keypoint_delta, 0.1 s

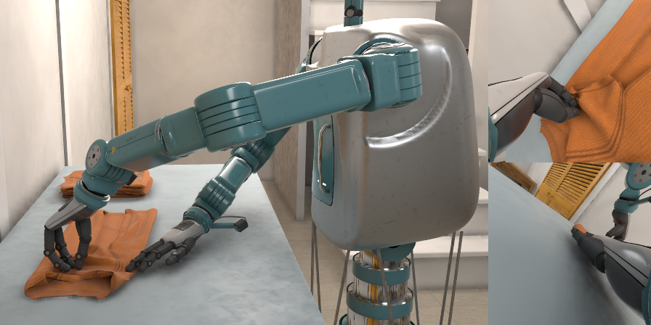R -145 514 1180, -18 91 -36, -59 -39 -70, 30, tips 55 104 74, 27 144 96, 4 154 102. L -317 446 1118, 9 100 -1, 98 -9 -16, 2, tips 15 -38 124, 21 -55 125, 4 -57 125. Base. Camera 1247, 0 22 98, 100 -1 0

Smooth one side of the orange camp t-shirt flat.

R499504500495495493512508513t500500500i500500500m500491510 L490500502496500501504500499t500500500i500499500m500499500
